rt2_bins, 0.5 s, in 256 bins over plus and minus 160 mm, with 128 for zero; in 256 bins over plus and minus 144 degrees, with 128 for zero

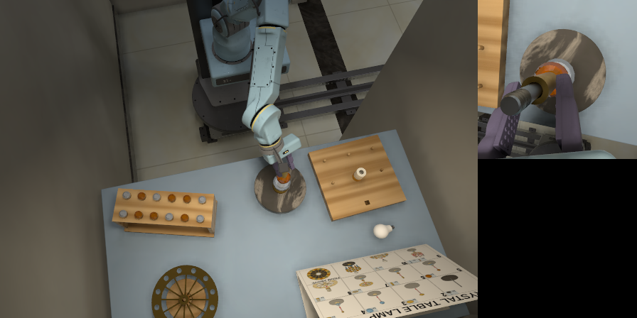R 691 20 947, 55 19 -81, 34 -94 0, 32. Base. Camera 996 -148 1947, -35 6 -94, 21 98 -2

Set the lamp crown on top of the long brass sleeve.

0 98 78 135 114 135 140 252 128 128 128
